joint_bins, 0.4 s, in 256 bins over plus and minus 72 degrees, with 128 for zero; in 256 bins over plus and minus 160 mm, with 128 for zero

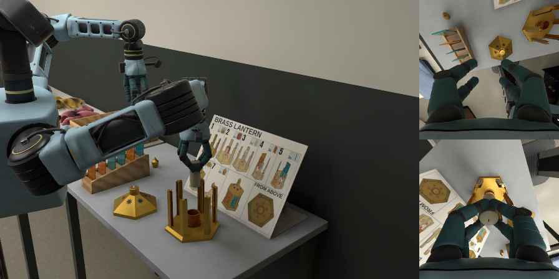R joints 114 19 -108 89 -67 82 80, 474 -40 230, -1 -1 -100, -96 26 0, 0, tips 19 -6 129, 19 7 130, -19 11 130, -19 -11 131. L joints -13 132 33 110 -47 88 -53, 396 264 360, 0 0 -100, 0 -100 0, 38, tips 19 27 131, 19 -27 131, -19 -27 131, -19 27 131. Torso joints 698. Base. Camera 61 -1004 704, 40 84 -35, 90 -43 1

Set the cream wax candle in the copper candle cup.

125 123 128 124 127 126 129 0 128 128 128 128 129 129 128 129 128 128 127 129 128 128 128 128 128 128 128 88 128 128 128 128 128 128 128 128 128 128 128 128 128 128 128 128
